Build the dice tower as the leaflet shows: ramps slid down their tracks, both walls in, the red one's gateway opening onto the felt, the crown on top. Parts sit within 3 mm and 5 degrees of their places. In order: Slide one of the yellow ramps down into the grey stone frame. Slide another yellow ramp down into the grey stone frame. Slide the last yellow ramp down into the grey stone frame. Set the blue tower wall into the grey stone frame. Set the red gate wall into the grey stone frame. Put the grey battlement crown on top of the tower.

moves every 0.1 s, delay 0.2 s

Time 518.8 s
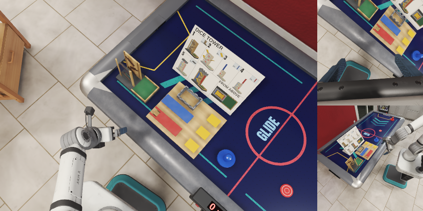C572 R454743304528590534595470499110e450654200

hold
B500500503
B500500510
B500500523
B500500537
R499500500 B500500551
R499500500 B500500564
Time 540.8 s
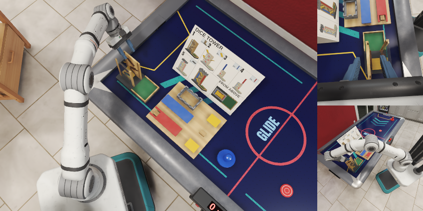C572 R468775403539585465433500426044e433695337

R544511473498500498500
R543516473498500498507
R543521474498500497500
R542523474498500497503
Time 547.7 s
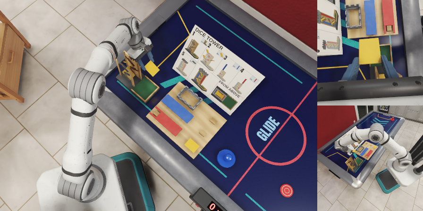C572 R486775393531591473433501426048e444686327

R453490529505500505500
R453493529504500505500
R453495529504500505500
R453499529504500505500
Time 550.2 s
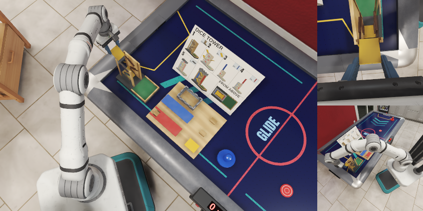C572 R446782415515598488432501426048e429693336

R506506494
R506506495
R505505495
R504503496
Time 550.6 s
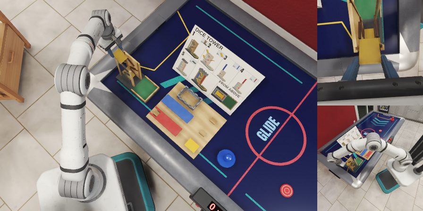C572 R448785413515598488432501426048e430692335

hold
R501500499500500500510
hold
hold
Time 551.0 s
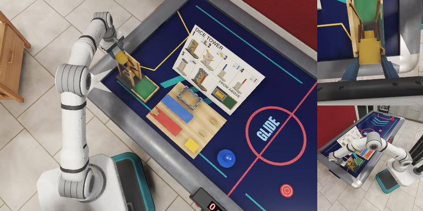C572 R450786412515598488432501426048e431691334

hold
R500500500500500499500
R498498502499500498500
R496495504497500497493
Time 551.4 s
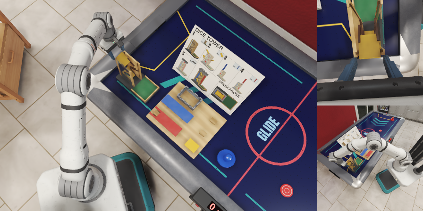C572 R450786412515598488432501426058e431691334

R495493505495500496500
R494494505495500495477
R496497503495500495500
R499498501496500496472
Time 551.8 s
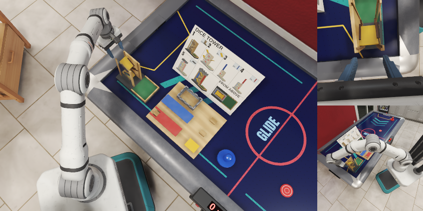C572 R448784413520597483432501426052e429694337

R501499500496500496500
R500500499497500496484
R502502498497500497500
R505504495498500498500
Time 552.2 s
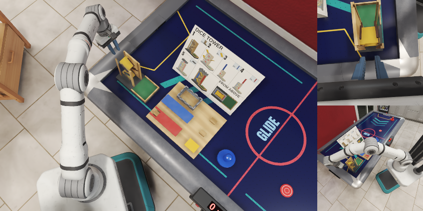C572 R447783414526594477432500426016e427698340

R508507493
R509508492
R508507493
R505504495
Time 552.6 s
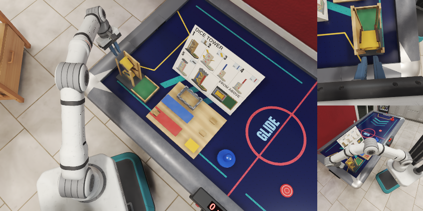C572 R450785412528593475432501426013e427699340

R502502497
hold
hold
hold
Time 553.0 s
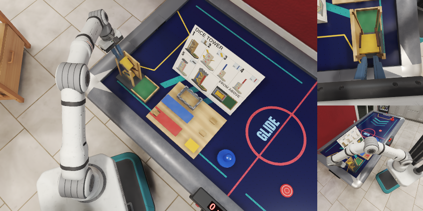C572 R452787410528593475432501426013e428697339

R497496502
R493493506
R488489511
R485485513499501500503
R488482510499504500500
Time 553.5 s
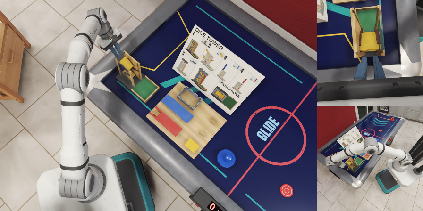C572 R450785412528593475432501426013e428698340

R494482503499507500506
R504485492499511499500
R512489483498514499506
R519492476498517499500
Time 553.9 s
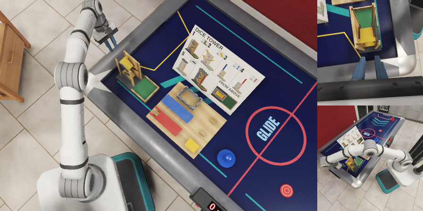C572 R446778414526592472427500432020e426701342

R522495473498518498505
R522497472497519498500
R522499472497519499505
R523499473497519499500
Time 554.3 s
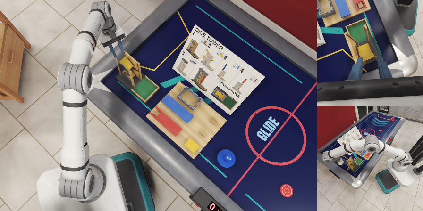C572 R454775404520591463412500452031e431696338

R522499472497518499506
R521499473497518499500
R521499473497519500505
R522499473497519500500
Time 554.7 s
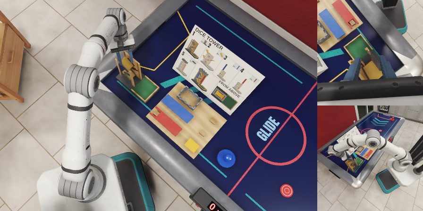C572 R463775392510589455402500479042e438692334

R522499473497518500505
R521501473497518500500
R521503473496519500505
R522505474497519501500
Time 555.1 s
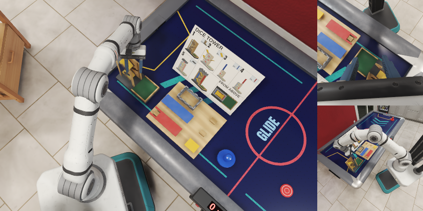C572 R473775380497587451400500507052e446689329

R521508475497518501506
R521511474497518501500
R521514474497518501505
R522514474497518501500
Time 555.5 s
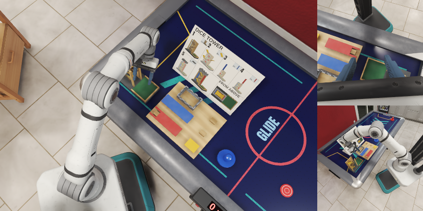C572 R482778369481585450406500534063e454688324

R521514475498519501503
R521514475498519501500
R521514475497518502500
R521515476498518502500
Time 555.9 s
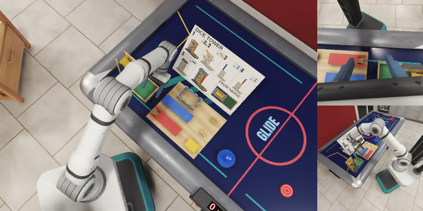C572 R491784358466582455420500559071e464689320

R522515476498518502500
R522514476498519502500
R521514476498519502500
R521514476498518502500
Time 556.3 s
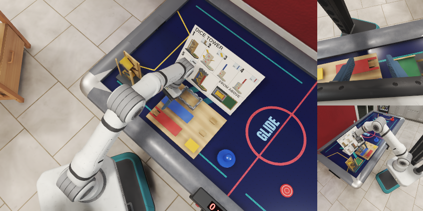C572 R500791347452580463439500579071e475691314

R522514476499518502500
R522515476499518502500
R522515477499518502500
R522514477499519503500
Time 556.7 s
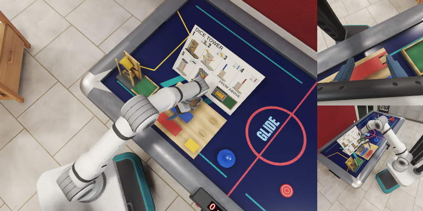C572 R510797337441577477463500593071e485695307

R523514477499519503500
R523514477500518502500
R523514477500518502500
R523514477500519502500
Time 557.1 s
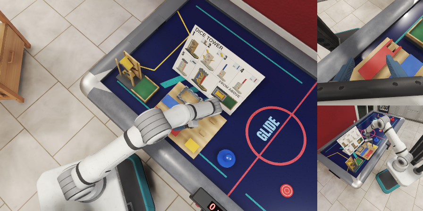C572 R519803327433574494491500600071e495699298

R524515477500519503500
R524515478500518503500
R524515478501518502500
R524514478501518502500
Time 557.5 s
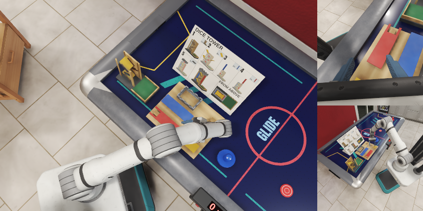C572 R528809318431572511515500599071e504705287

R524514477501519502500
R524515477501519502500
R524514478501518502500
R522513480501516502500
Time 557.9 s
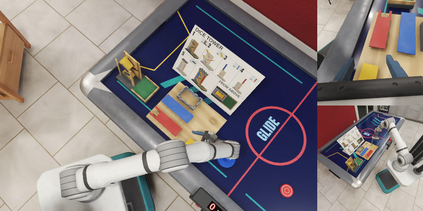C572 R540816307435569533545500589071e511712276

R519511483501514502500
R514508488501510501500
R509505492501506500500
R504502497500503500500
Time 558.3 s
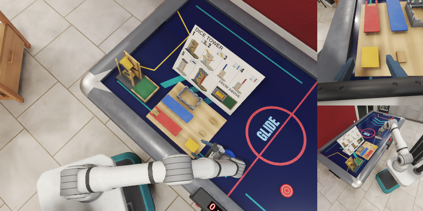C572 R549821298442566548564500577071e515719265

R501500499
R500500500
hold
R499501500
R496505502
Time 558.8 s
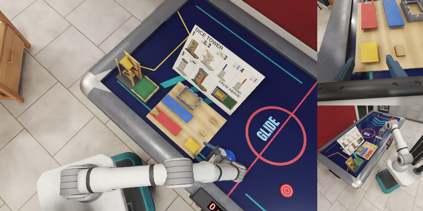C572 R551822297444566551567500574071e516720263

R493510505500500500495
R492516506
R493519505501500500490
R495517502
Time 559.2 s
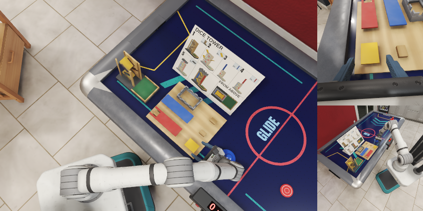C572 R549825298444566550567500574071e516721263

R498511501
R500505500
hold
R500500500
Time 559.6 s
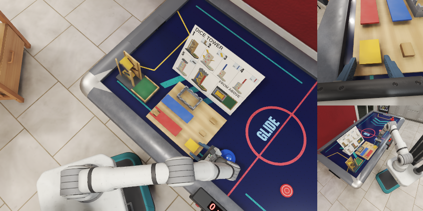C572 R547831299444565551567500574061e517725264

R500500500499500500483
hold
hold
hold
hold
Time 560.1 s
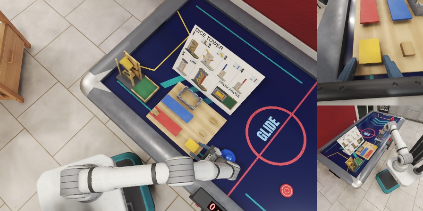C572 R547832299444565551567500574055e518725264

hold
R500498500
R500492500
R500486500
R500483500
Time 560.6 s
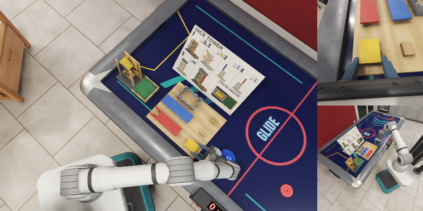C572 R547831299444565551567500574048e517725264

R500484500
R500490500
hold
hold
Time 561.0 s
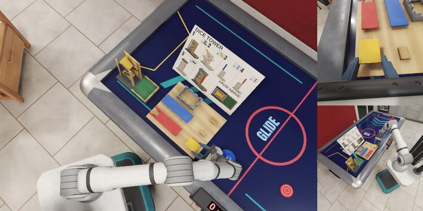C572 R547825299444566551567500574048e516720264

hold
R496497505500500499500
R492495511499500498500
R485491519497500497500
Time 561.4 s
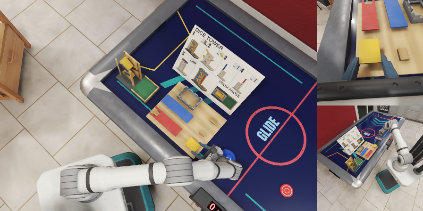C572 R547824299444566551567500574048e516720264

R479488526496500496500
R474484533495500494500
R471482537494500494500
R469481539493500494500
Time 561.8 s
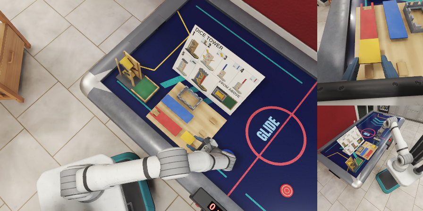C572 R540820309448571548567500574048e511711270

R469482540494500493500
R469481540494500493500
R469481539494500494500
R469481539494500494500
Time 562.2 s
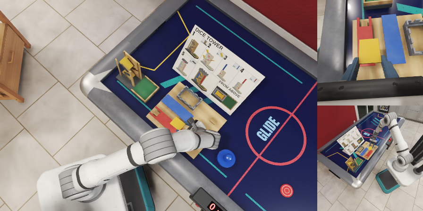C572 R527812326456580541567500574048e499695281

R470481540494500494500
R470481540494499493500
R469481540494499493500
R469481539494500494500
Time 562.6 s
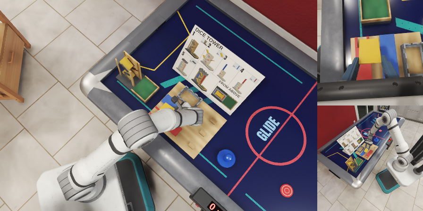C572 R513804343464587533567500574048e484684292

R469481539494500494500
R470481540495500494500
R470481540495500494500
R471485537495500494500
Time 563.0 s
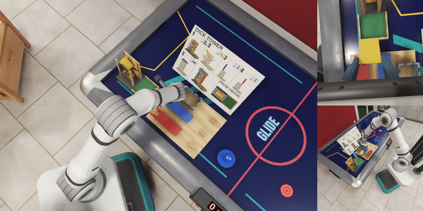C572 R500796361473593524567501574048e470677300

R472490534495500495500
R476496528497500497500
R481501521498500498500
R488504513
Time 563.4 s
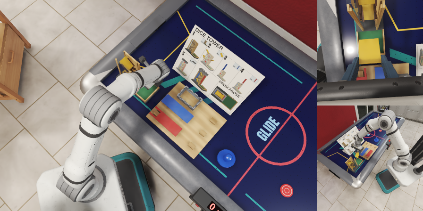C572 R487790377481597517567501574048e458675307

R493504508
R497503503
hold
hold
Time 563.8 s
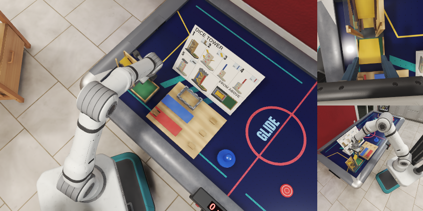C572 R483792382482597516567501574048e455677311

R500499500
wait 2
R499501500
R497503501500499499500
R495505503
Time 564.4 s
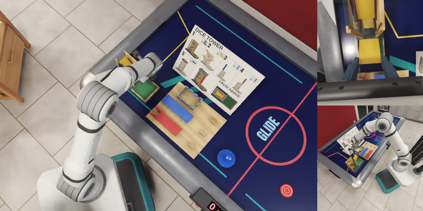C572 R483792382482597516567501574048e455677311

R494506504
R493507506501500500500
R492508507
R492508506
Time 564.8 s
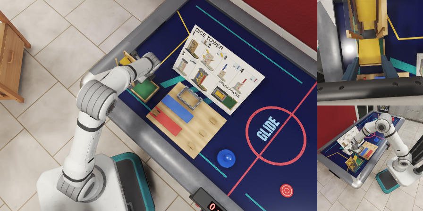C572 R480794383482597516566500575048e455677312

R493507506
R493507506
R494507506
R494507506
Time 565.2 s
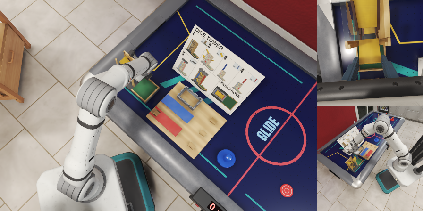C572 R477797386482597516566499575048e454679315

R494506505
R495505505
R496503504
hold
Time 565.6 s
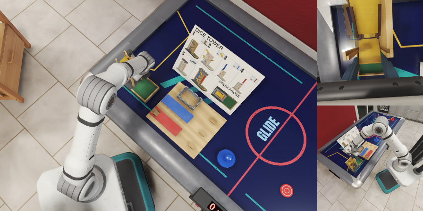C572 R475800389482597516566500575048e454681318

R499500500500500500510
hold
hold
hold
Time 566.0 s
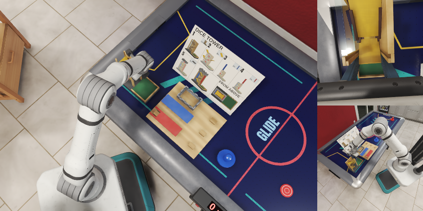C572 R474801389482597516566499575049e453682319

R501499500
R503497498501500501500
R504495496503501503493
R505493495504501504500
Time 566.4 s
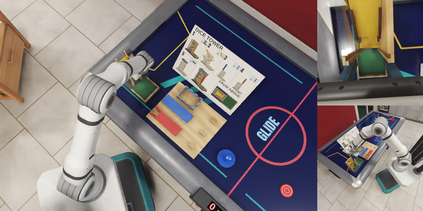C572 R474801389482597516566500575058e453682319

R504493496504500505478
R503495497504500505500
R502498499504500504472
R501499500504500504500
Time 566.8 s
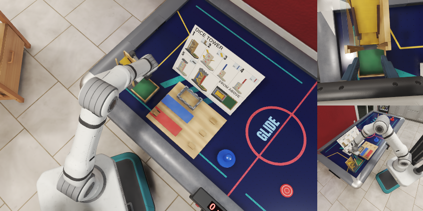C572 R476798388476595522567500574044e455680316

R499500500504500504483
R498502501503500503500
R496504503502500502500
R493507506
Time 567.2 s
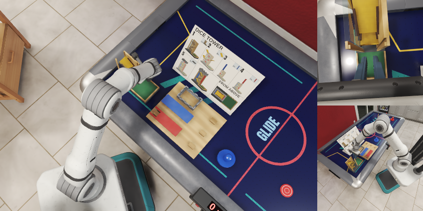C572 R476798387471592528567499574013e457680314

R491508508
R492507507
R495505505
R498502502
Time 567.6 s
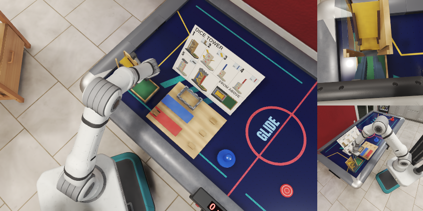C572 R473801390470591528567499574013e457682317

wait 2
R500500500
R500499500
R503497497
R507493494
